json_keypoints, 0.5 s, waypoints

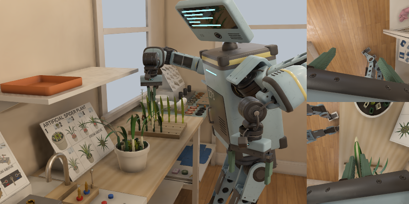R 371 -199 311, -2 -5 -100, 100 -7 -2, 15. L 137 524 227, -1 2 -100, 63 -78 -2, 110. Base. Camera 517 1375 686, -9 -97 -24, -99 10 -2
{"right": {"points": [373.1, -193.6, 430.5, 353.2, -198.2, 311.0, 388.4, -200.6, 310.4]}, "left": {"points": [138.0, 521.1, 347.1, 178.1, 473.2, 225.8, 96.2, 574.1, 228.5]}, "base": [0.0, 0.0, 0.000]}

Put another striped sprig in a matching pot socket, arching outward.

{"right": {"points": [438.7, -109.7, 435.2, 433.1, -125.6, 315.6, 451.9, -103.6, 315.3]}, "left": {"points": [137.9, 521.2, 346.9, 178.1, 473.1, 225.7, 96.2, 574.1, 228.2]}}
